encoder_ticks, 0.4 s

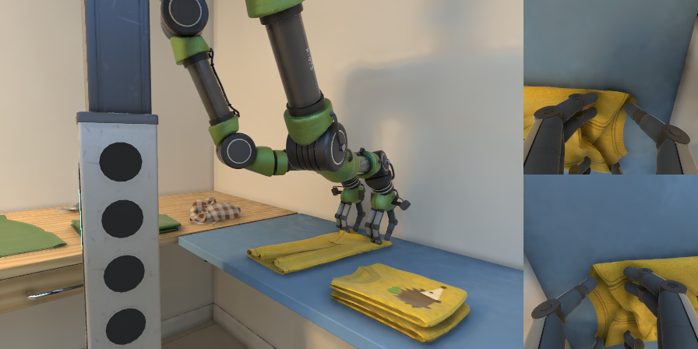R joints -24 25 62 -15 -51 -156, 629 6 826, -3 0 -100, -99 -11 3, 36, tips 0 -27 145, 12 26 147, -12 26 146. L joints -11 16 74 -14 -54 -158, 621 133 825, -3 0 -100, 99 11 -3, 36, tips 0 27 145, 12 -26 146, -12 -26 146. Torso joints 693. Base. Camera -178 -701 1133, 48 87 -12, 88 -48 2
1769,2327,2755,1882,1472,271,36,0,-27,145,12,26,147,-12,26,146,1918,2235,2892,1894,1428,250,36,0,27,145,12,-26,146,-12,-26,146,693,0,0,2048

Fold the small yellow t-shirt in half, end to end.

1769,2328,2748,1880,1479,274,37,0,-27,145,12,26,147,-12,26,147,1918,2236,2883,1893,1435,253,36,0,28,145,12,-27,147,-12,-27,147,693,0,0,2048
